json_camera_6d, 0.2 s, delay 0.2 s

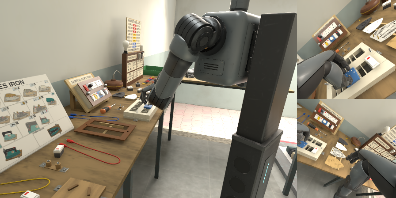R 214 -175 1372, -5 96 29, -88 -17 44, 96, tips 17 -13 122, 29 106 123, 6 107 125, -18 107 121. L -1 19 1232, -6 95 30, 96 14 -25, 20, tips 17 -28 123, 25 -64 124, 6 -65 125, -13 -40 66. Base. Camera 463, 6 -95 -30
{"right": {"position": [0.214, -0.175, 1.372], "rotation": [-0.468, 0.232, -0.853, -0.882, -0.172, 0.438], "gripper": 0.096, "thumb": [0.017, -0.013, 0.122], "index": [0.029, 0.106, 0.123], "middle": [0.006, 0.107, 0.125], "ring": [-0.018, 0.107, 0.121]}, "left": {"position": [-0.001, 0.019, 1.232], "rotation": [0.281, -0.267, 0.922, 0.957, 0.143, -0.251], "gripper": 0.020, "thumb": [0.017, -0.028, 0.123], "index": [0.025, -0.064, 0.124], "middle": [0.006, -0.065, 0.125], "ring": [-0.013, -0.040, 0.066]}, "base": [0.000, 0.000, 0.000]}

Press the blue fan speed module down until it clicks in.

{"right": {"position": [0.214, -0.175, 1.372], "rotation": [-0.468, 0.232, -0.853, -0.882, -0.173, 0.438], "gripper": 0.096, "thumb": [0.017, -0.013, 0.122], "index": [0.029, 0.106, 0.124], "middle": [0.006, 0.106, 0.125], "ring": [-0.018, 0.107, 0.121]}, "left": {"position": [-0.001, 0.022, 1.232], "rotation": [0.281, -0.267, 0.922, 0.957, 0.143, -0.251], "gripper": 0.020, "thumb": [0.017, -0.029, 0.124], "index": [0.025, -0.065, 0.124], "middle": [0.006, -0.065, 0.125], "ring": [-0.013, -0.040, 0.067]}, "base": [0.000, 0.000, 0.000]}
